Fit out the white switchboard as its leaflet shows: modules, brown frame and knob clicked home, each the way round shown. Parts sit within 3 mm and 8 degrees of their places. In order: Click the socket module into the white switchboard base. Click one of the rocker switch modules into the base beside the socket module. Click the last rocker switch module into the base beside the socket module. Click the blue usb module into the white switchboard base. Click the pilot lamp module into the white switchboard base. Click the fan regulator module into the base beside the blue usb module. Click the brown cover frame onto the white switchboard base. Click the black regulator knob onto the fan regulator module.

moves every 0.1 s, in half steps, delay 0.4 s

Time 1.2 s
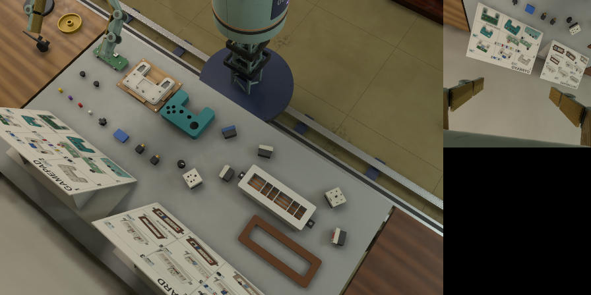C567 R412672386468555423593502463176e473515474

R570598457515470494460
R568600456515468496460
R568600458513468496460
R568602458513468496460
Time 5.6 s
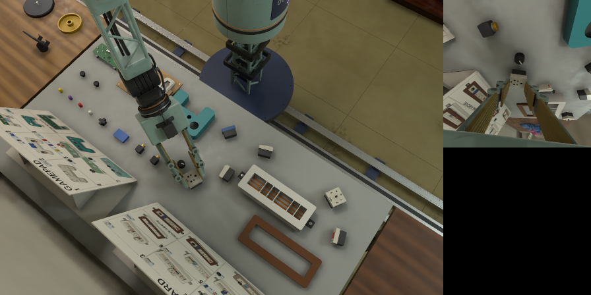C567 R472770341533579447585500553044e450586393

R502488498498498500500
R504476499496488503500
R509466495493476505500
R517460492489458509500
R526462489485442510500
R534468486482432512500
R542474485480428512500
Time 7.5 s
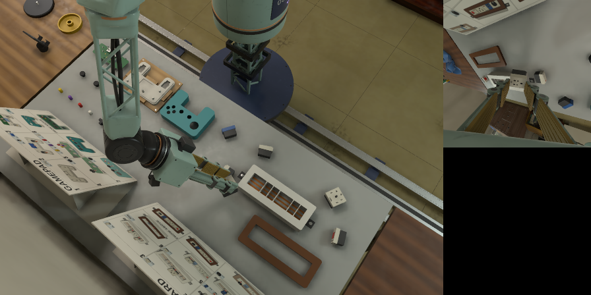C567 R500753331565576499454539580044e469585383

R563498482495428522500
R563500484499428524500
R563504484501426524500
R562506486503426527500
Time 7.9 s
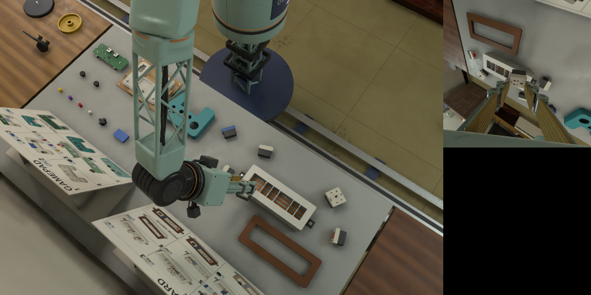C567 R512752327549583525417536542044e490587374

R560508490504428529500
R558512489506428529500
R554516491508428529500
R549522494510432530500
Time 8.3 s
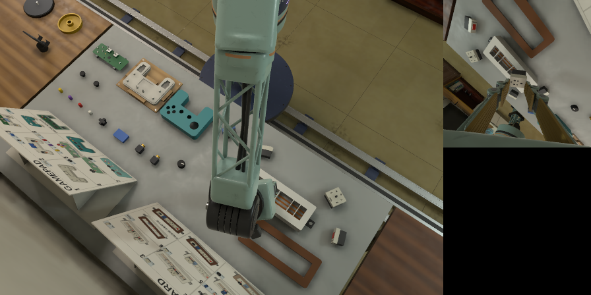C567 R524752323518589542403523492044e516589367

R541522495509446527500
R531522498507458523500
R518518498504474513500
R510512501501488506500
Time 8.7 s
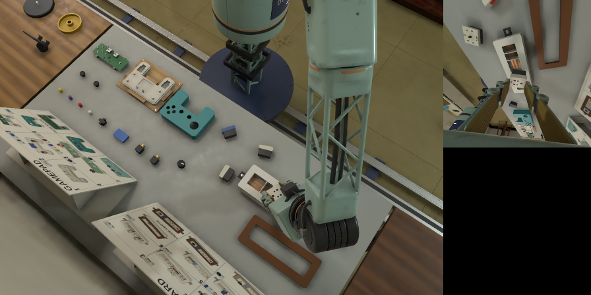C567 R535754321478586545417508445044e545596364

hold
R502502502500500498500
hold
R500500500
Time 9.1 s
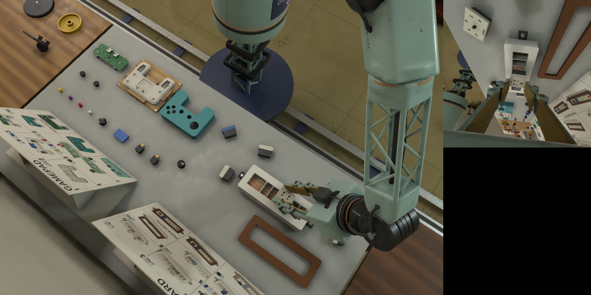C567 R542758320452578539438500422044e564604364

hold
hold
hold
hold
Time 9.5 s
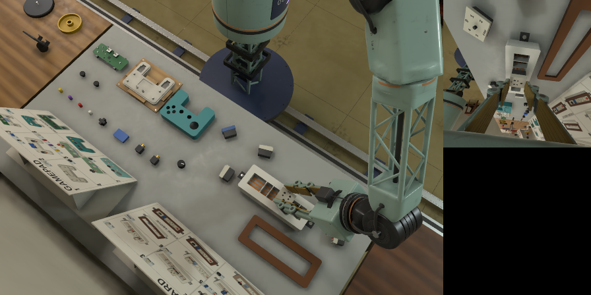C567 R542759320451578538439500421044e565604364

R498504502
R498506502
R498510502
R500510500
R500510500
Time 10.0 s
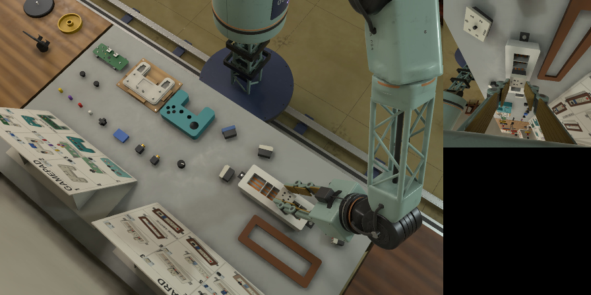C567 R542759320451578538439500421044e565604364

R500510500
R500512500
R500512500
R500510500
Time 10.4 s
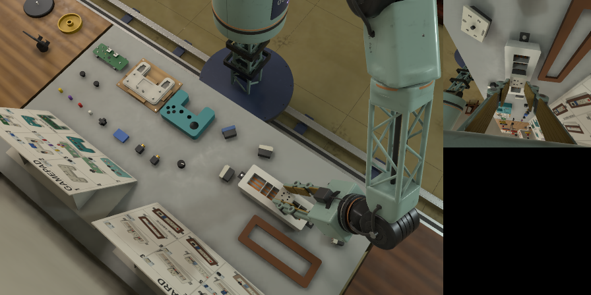C567 R542761320451578538439500421044e565606364

R500510500
R500512500
R500512500
R500510500
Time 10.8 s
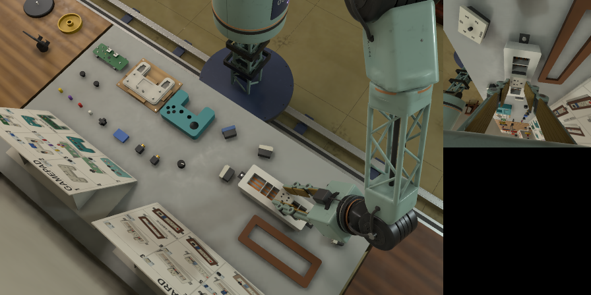C567 R542763320451578538439500421044e565607363

R500510500
R500510500
R500514500
R500518500
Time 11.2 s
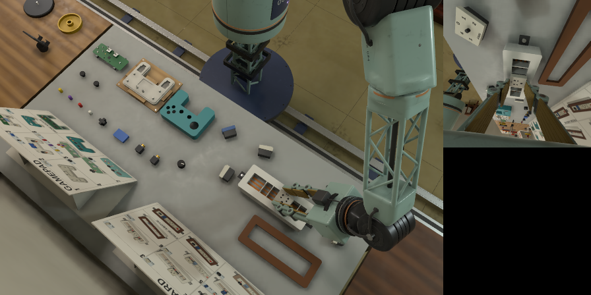C567 R542765320451578538439500421044e565609362

R500520500
hold
R500502498500500500500
hold
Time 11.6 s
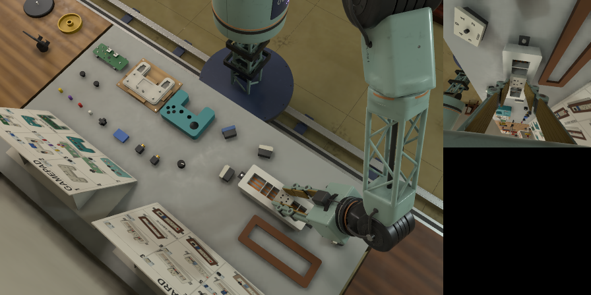C567 R542766320451578539438500421044e565610362

hold
hold
hold
hold
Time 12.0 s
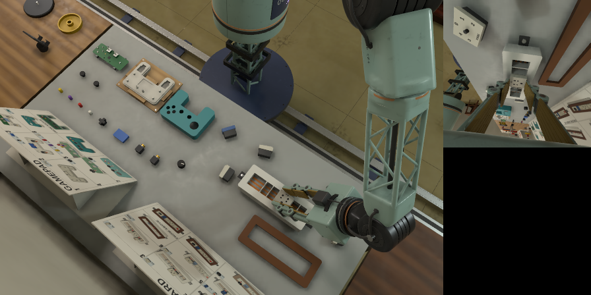C567 R542766320451578539438500421044e565611362

R500500498
R500498498
hold
hold
R500500500
hold
hold
hold
R500500500500500500515
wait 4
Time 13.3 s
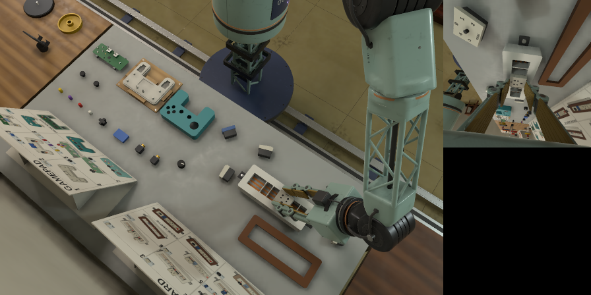C567 R542766320451578539439500421044e565610362

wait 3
R500492498
R502482496
R507460495
R507440495
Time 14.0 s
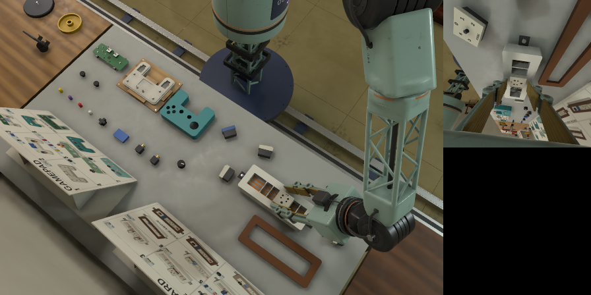C567 R542766320451578539439500421059e565610362

R507422495
R507422495
R504442497
R502466498
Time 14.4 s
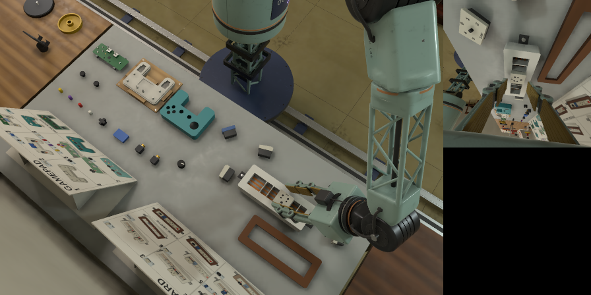C567 R542760319451578538439500421059e565608363

R500488500
hold
hold
hold
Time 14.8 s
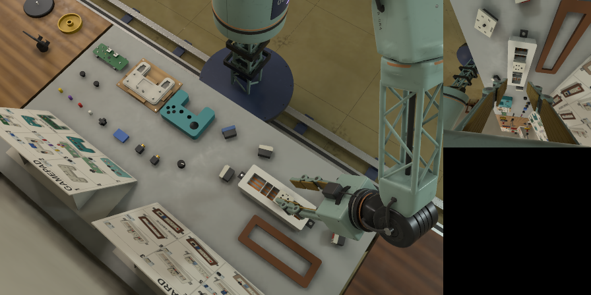C567 R543746319451579538439500421059e565597367

B498500500
B491500500
R500500500 B481500500
B470500500
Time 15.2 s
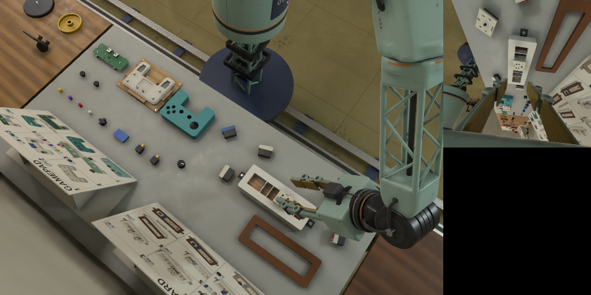C567 R543745318451578538439500421059e565596368

B460500500
B452500501
B445500501
B440500500
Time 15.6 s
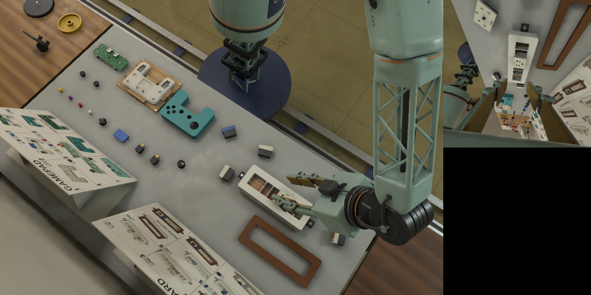C567 R540745321450578539438500421059e562597370

B436500500
B434501500
B434501501
B436500501
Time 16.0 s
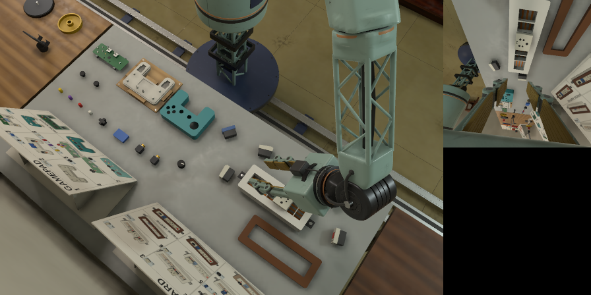C567 R524745334450578539439500421059e547597381

B439500500
B444500500
B450500500
B458500500
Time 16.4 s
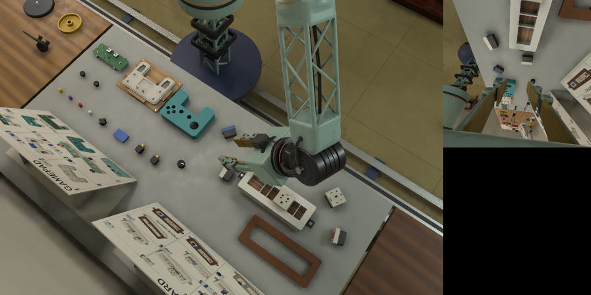C567 R502745351450578538439500421059e526597398

B467500500
B476500501
B487501501
hold
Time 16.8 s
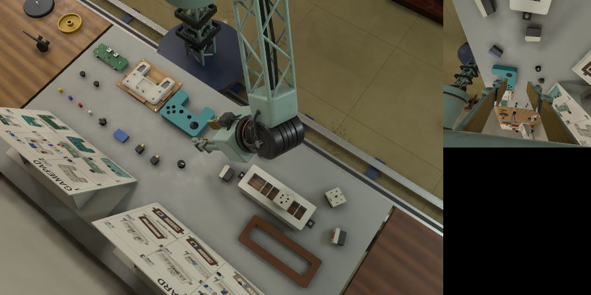C567 R484745365451578538439500421059e507596413

hold
hold
hold
hold
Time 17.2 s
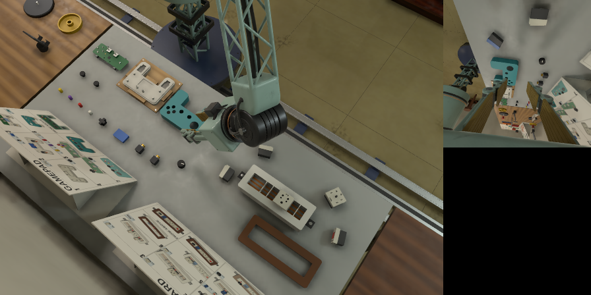C567 R477745371451578538439500421059e499596420

hold
R502496500498496502500
R504494502496488503500
R513486506493472507500
R523482509489456509500
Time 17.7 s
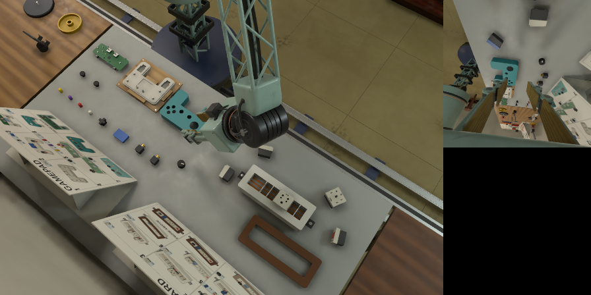C567 R478745370450578538439500421059e499597420

R541482511487440508500
R557486513487430508504
R573494516489424505500
R580502519494422503500
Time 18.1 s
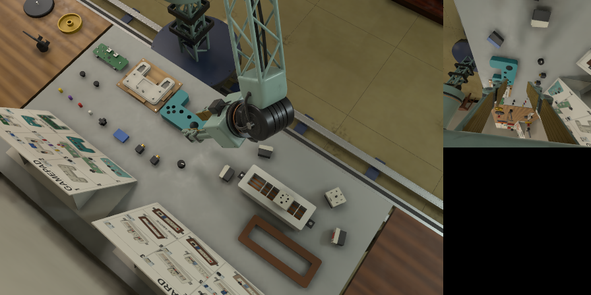C567 R478744371445578532447497416059e502593423

R585510517500422502500
R591518516504422502500
R593524516508424501500
R591528516510428501500
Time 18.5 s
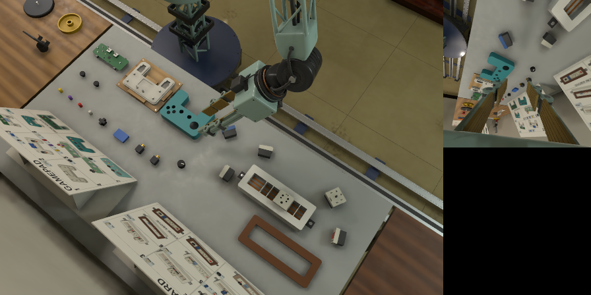C567 R489742373435576496491487401060e518579436

R589534512510430501500
R590540510512430500500
R584546507512432500500
R572550503512436500500
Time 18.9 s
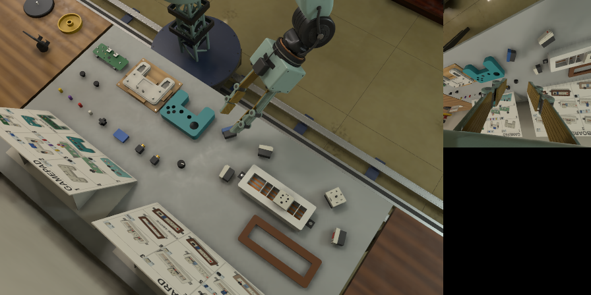C567 R507745377444574463546490412063e531573447

R556550501510448497500
R536542499511462495500
R518528498507476495500
R507516495
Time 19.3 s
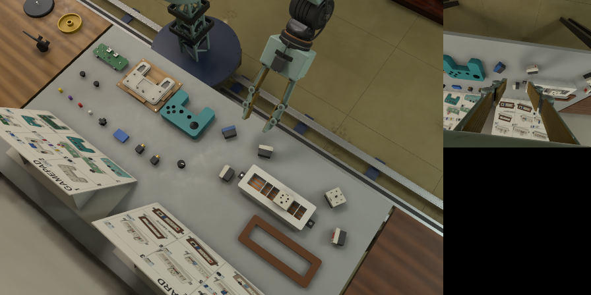C567 R526753379465577446583498444063e538574450

R501508494502496496500
hold
hold
hold
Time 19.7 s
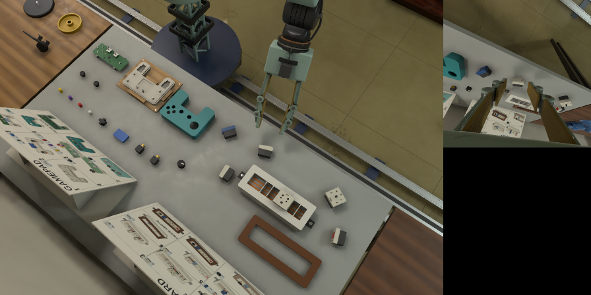C567 R535762380481580443595501470063e538578447

hold
hold
hold
R498504498
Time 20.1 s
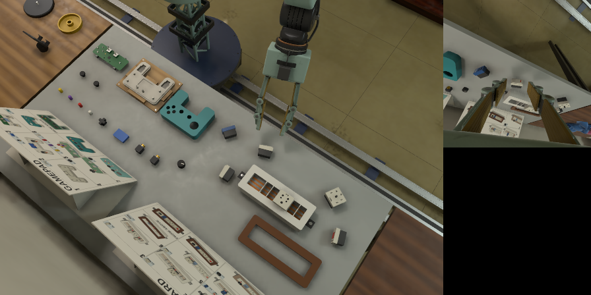C567 R535763379483581444596500472063e537579446

R499510494
R496522483498500500500
R493532477
R491538473
R491536473
R493532477
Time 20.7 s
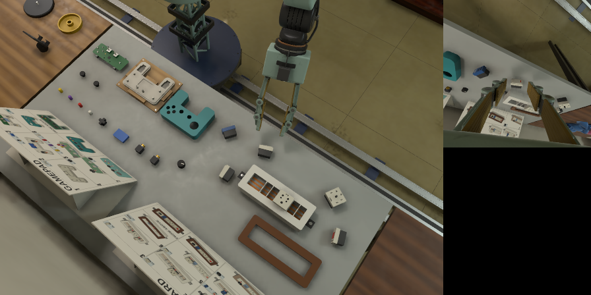C567 R535764379483581444596500472063e537579446

R494524481
R497514490
R499508496
R500502498
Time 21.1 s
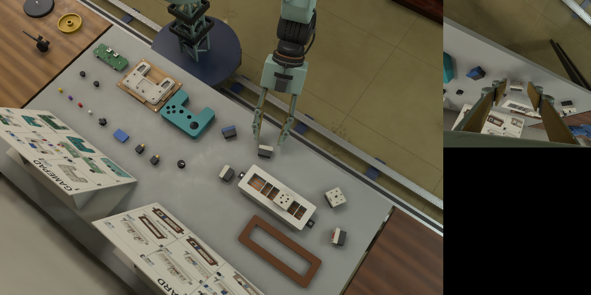C567 R533771373483581444596500471063e536587440

hold
hold
R500500500500500500472
R500500500
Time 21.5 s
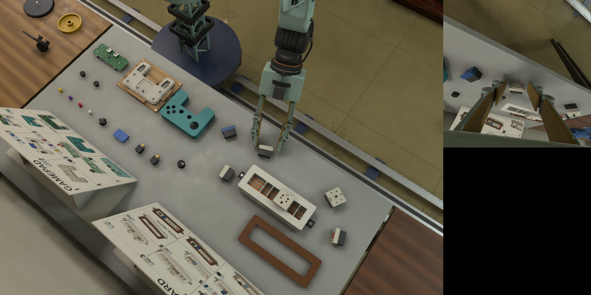C567 R532775371483581443596500471063e536591438

hold
hold
hold
hold
hold
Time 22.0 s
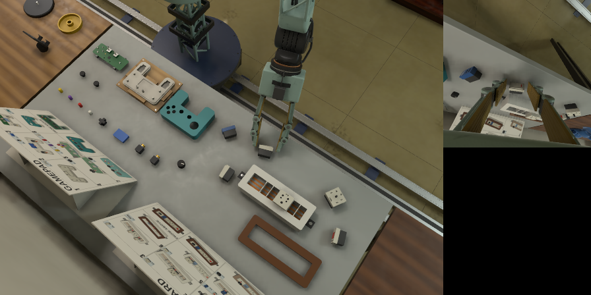C567 R532775371483581443596500471062e535591438

hold
R500494500
R500488500
R500478498500504502500
R501472494499510504500
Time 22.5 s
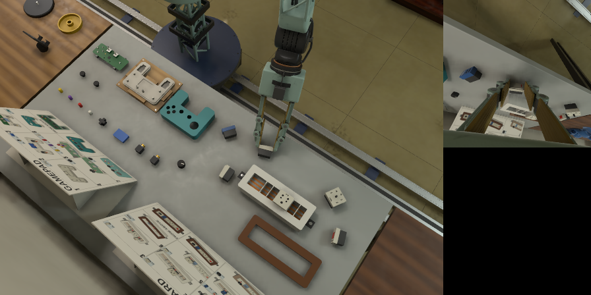C567 R532775371483581443596500471044e536591438

R501470490501520506500
R502472486501528506500
R504476484503532506500
R504478482504534502500
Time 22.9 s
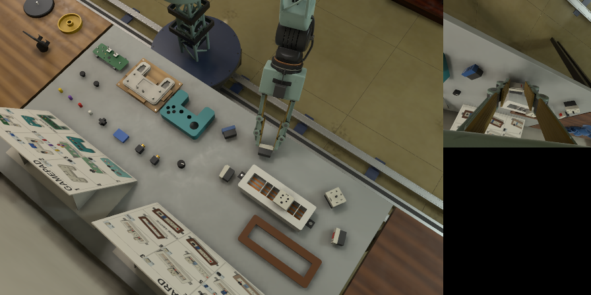C567 R532772370482580443595500470044e535589439

R503480480506536499500
R503482478507536493500
R503482476510536487500
R501482474510536483500
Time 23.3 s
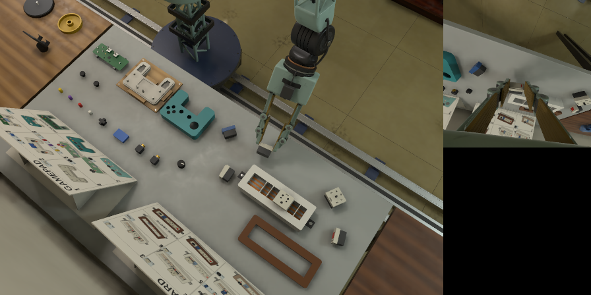C567 R533766367469581450588504452044e538586442

R498484471513536479500
R498484469513534476500
R498486469514534472500
R498486469515534466500
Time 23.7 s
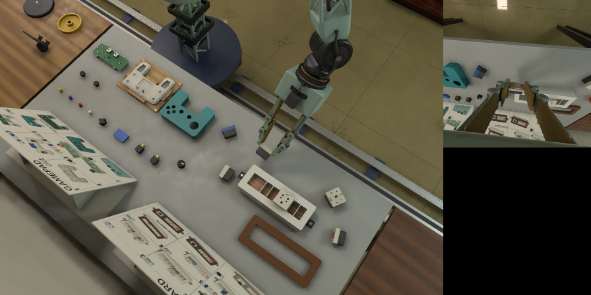C567 R533762363462585464572503431044e537586442

R496486467513534463500
R494486467513532459500
R494486469514532457500
R492490467512530455500
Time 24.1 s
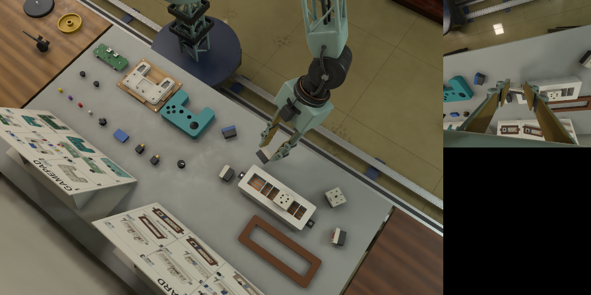C567 R533759357470593481552500415044e528586437

R492490467510530453500
R492492469508530451500
R492492469506532450500
R492492469504532450500
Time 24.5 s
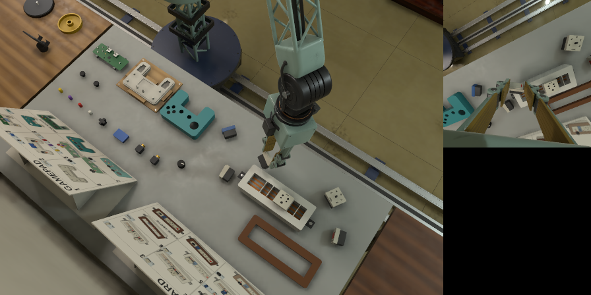C567 R533756350492600495530497405044e514585431

R492494469502530452500
R492496471500530452500
R493498473500532454500
R493500473497534457500
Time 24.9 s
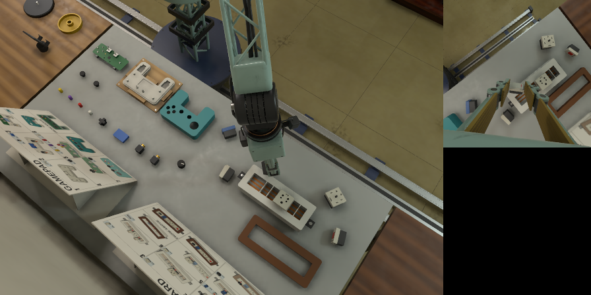C567 R532754344522597499507497400044e497586425

R493500475495534461500
R495504477492534467500
R495504479492534471500
R496508481491536475500
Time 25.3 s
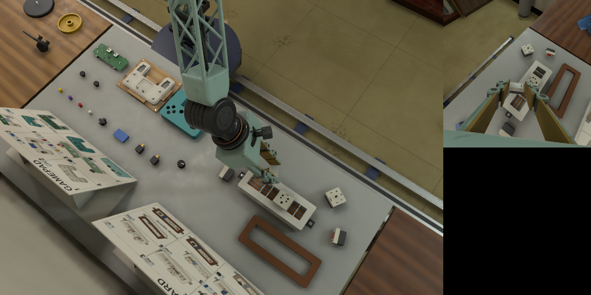C567 R532753337550586491484499401044e482589420

R498512484490536481500
R498516488492534487500
R497520494493528491500
R494518497495520495500
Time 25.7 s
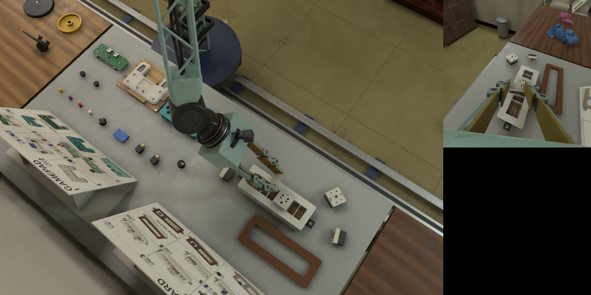C567 R531753332563573473461501408044e473592418

R496514499496512499500
R498508502500506500500
hold
hold
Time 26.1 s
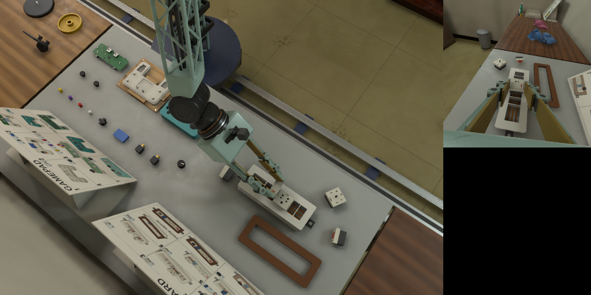C567 R531756329562565456442500419044e474594417

hold
hold
hold
hold
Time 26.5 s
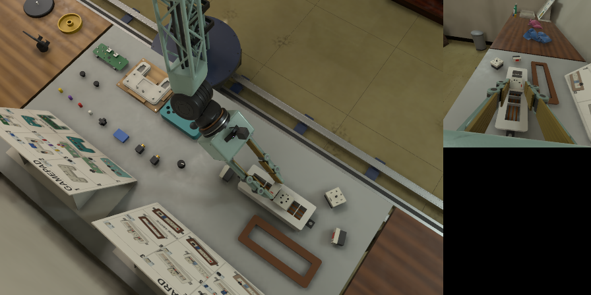C567 R530757329561564453439500421044e475595416

hold
R500502500
R502504500
R502506500
R502508500
R500510500
R500512500
R500512500
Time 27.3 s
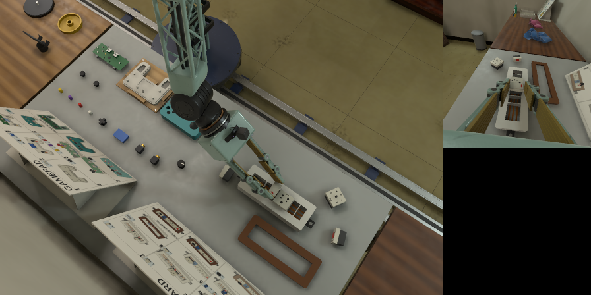C567 R530758329561564453439500421044e475596416

R500512500
R500512500
R500510502
R500510500
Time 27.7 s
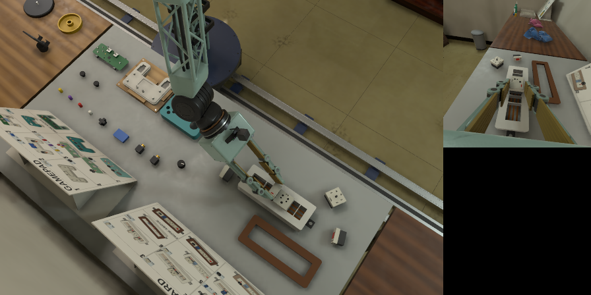C567 R531760329561564453439500421044e475597415

R500512500
R500512500
R500514500
R500514500
